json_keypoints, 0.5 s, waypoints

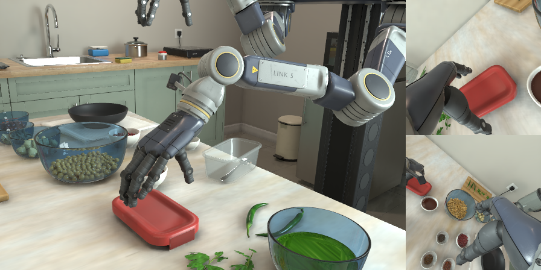R 539 -136 340, 0 0 -100, 100 0 0, 96, tips 15 -12 123, 21 106 124, 4 106 125, -13 107 122, -28 104 102. L 732 126 63, 2 0 -100, -100 -1 -2, 96, tips 15 19 120, 21 -110 122, 4 -113 122, -13 -113 118, -27 -106 101. Camera 1045 629 350, -60 -74 -30, -78 62 3
{"right": {"points": [538.7, -136.2, 460.4, 480.5, -136.4, 340.5, 596.5, -136.4, 340.3], "thumb": [14.9, -12.0, 123.1], "index": [21.1, 105.6, 124.2], "middle": [3.9, 106.3, 125.3], "ring": [-12.6, 106.7, 121.6], "little": [-28.2, 104.3, 102.2]}, "left": {"points": [729.8, 125.9, 183.0, 674.5, 125.3, 61.8, 790.4, 125.9, 64.3], "thumb": [15.5, 18.7, 119.7], "index": [21.0, -110.3, 122.3], "middle": [4.1, -112.8, 121.9], "ring": [-12.7, -113.2, 118.1], "little": [-27.3, -106.3, 100.8]}}

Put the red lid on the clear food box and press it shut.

{"right": {"points": [538.1, -136.2, 460.5, 479.9, -136.3, 340.6, 595.9, -136.3, 340.4]}, "left": {"points": [745.7, 125.6, 183.5, 687.8, 125.8, 63.4, 803.8, 126.3, 63.5], "thumb": [15.5, 18.9, 119.5], "index": [21.2, -114.2, 120.2], "middle": [4.1, -112.9, 121.8], "ring": [-12.6, -113.2, 118.0], "little": [-28.4, -110.9, 97.3]}}
